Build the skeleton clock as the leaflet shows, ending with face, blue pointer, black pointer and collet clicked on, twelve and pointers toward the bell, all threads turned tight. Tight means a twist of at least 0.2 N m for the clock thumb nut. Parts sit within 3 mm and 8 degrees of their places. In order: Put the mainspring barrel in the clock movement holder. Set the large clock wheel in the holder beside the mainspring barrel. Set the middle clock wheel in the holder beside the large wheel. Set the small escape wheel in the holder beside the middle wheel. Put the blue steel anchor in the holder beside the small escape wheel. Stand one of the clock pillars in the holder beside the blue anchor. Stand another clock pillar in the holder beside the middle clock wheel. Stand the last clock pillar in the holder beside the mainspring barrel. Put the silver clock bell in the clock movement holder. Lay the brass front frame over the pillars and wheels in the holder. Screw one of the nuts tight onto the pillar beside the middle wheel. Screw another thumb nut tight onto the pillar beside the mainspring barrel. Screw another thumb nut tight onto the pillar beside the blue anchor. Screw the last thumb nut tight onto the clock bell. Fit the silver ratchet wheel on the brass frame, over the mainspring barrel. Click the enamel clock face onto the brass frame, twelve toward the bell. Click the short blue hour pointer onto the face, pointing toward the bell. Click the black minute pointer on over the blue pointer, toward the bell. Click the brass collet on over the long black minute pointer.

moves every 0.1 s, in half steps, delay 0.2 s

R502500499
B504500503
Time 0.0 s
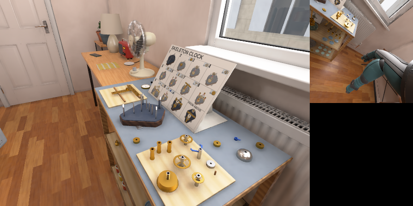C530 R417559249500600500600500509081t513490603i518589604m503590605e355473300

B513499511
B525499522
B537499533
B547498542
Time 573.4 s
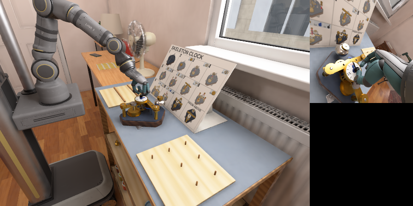C530 R486576402500600500582500443008t514524590i515552591m506537559e396495436

hold
Rt501500500m500500501
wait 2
R500502500
R500508500
R500510500
R502512499
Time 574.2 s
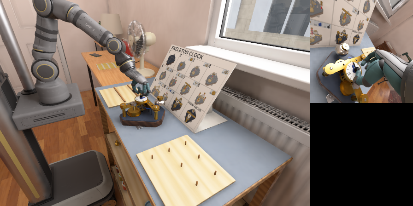C530 R486577402500600500582500443010t515523590i514556591m506536562e396495436

R502510499
R502508499
hold
hold
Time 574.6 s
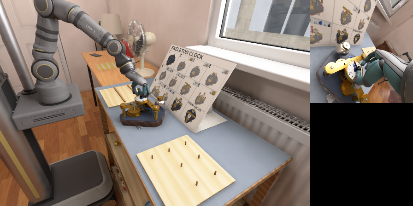C530 R486578402500600500582500443010t515523590i514556591m506536562e397495436

hold
Rt500503500i500497500
Rt500505500i501495500
hold
Rt500499500i501495500
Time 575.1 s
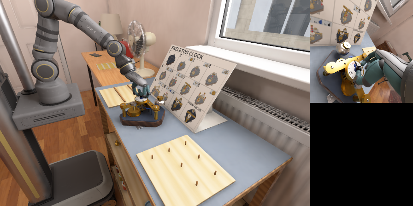C530 R486579402500600500582500443008t515524590i515554592m506536562e398495436

Ri500495500
Ri500495500
Rt500499500i500495500
hold
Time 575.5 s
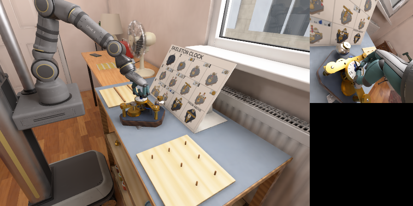C530 R486579402500600500582500443005t515524591i515548592m506536562e398495436

Rt500503499i500498499
Rt500504499i500498498m500500498
Rt500505499i501497498m500500497
hold
Rm500500497
Rm500500497
hold
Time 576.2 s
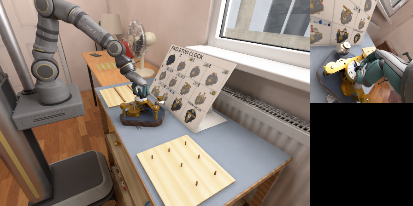C530 R486579402500600500582500443003t514526591i516546592m506536559e398495436

hold
R501498502
R499496503
R499494503
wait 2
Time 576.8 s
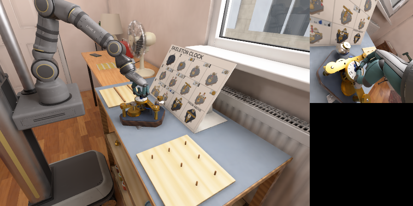C530 R486579402500600500582500443003t514526591i516547592m506536557e397495436

R501496502t501502499m500501499
hold
hold
Ri500496498
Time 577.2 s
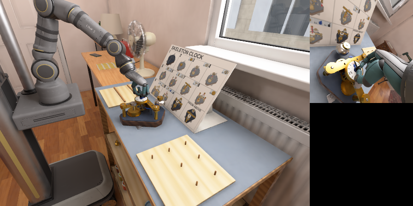C530 R486578402500600500582500443002t514527591i516547592m506537556e397495436

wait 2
R500484500t500501500i500498499
R498464501t500501500i501500500
R499440503t500499500i500501500
R495426510500498500500t499495500i499508500m500500502
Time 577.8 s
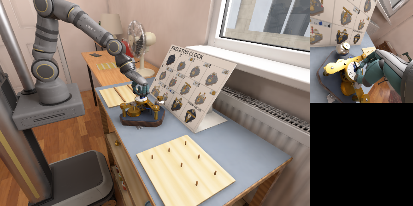C530 R486577402500600500582500443003t515527590i515547592m506537556e397495436

R482422535500490500500t500494501i499509500m500499504
R466428566500480500500t500497500m500500505
R452442593500472500500m500500504
R445454609500468500500
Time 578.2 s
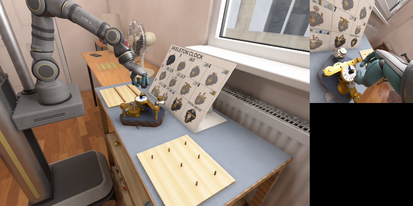C530 R485567404500600500583500445008t514524590i515552592m506537557e390493433

R445466621501466502500m499500502
R447474627501466502500e446506451
R456482633501466502500
R465486637501466502500
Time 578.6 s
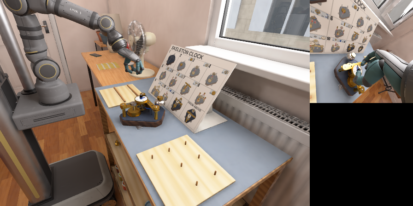C530 R477558421501600500591499459010t515523590i515555592m506537561e376491425

R483492640501466502500
R502496640501468502500
R527504634500472500500
R549508629500476500500
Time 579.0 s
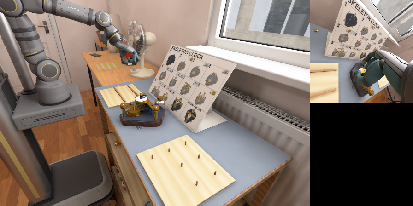C530 R471555443500600500597500477010t515523590i515555592m505537562e372492421

R571514618500482500500
R586516609502486499500
R599520599502490499500
R608524591502492499500
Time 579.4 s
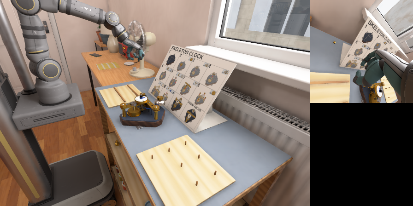C530 R477556464500600499600500492010t515523590i515555592m505537562e382492432

R614528582
R617532576502496499500
R617536571
R615542565
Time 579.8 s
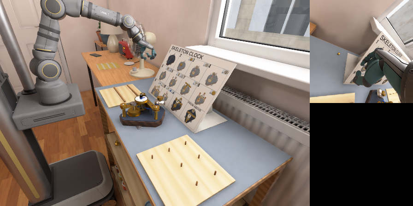C530 R494560480499600499600501496010t515523590i515555592m505537562e397498449

R603550556
R586558543
R558564525
R533568512
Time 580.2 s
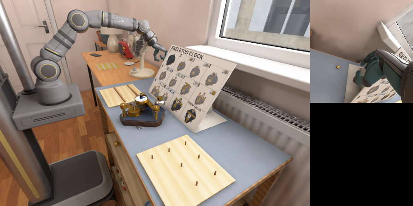C530 R512566492499600499600501497010t515523590i515555592m505537562e414512460

R515570502
R504570500
R501572497
R501570497
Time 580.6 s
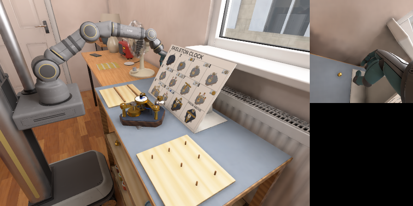C530 R519577496499600500600501498010t515523590i515555592m505537562e421523463

R501568497
R502562499
R500552500
R500540500
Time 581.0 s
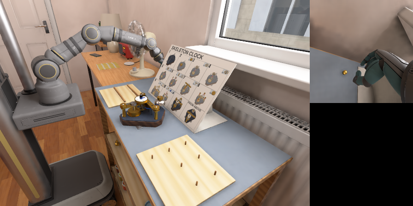C530 R519589495500600500600500497010t515523590i515555592m505537562e422525464

R499528498
R499522498
R499514498
hold
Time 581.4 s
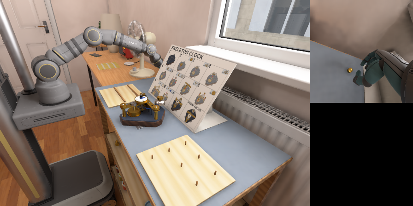C530 R519596496500600500600500497010t515523590i515555592m505537562e423528465

hold
hold
R498508508t499498500i499502499
R496518517
